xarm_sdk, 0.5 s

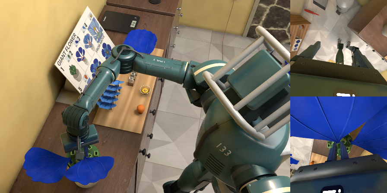R 511 -122 246, 0 3 -100, 98 19 1, 11. L 407 235 298, 0 0 -100, 0 -100 0, 110. Base. Camera 467 447 1242, -17 -61 -78, -98 21 5
right.set_servo_cartesian([511.5, -121.7, 246.1, 179.7, -1.4, 100.9])
right.set_gripper_position(86)
left.set_servo_cartesian([407.1, 234.7, 297.6, 180.0, -0.1, 0.0])
left.set_gripper_position(850)
base.move(0.0, 0.0, 0.0)

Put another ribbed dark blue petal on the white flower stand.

right.set_servo_cartesian([510.1, -120.8, 240.0, 180.3, -0.6, 100.9])
right.set_gripper_position(67)
left.set_servo_cartesian([407.1, 234.8, 297.6, 180.0, -0.1, 0.0])
base.move(-0.1, 0.1, 0.0)
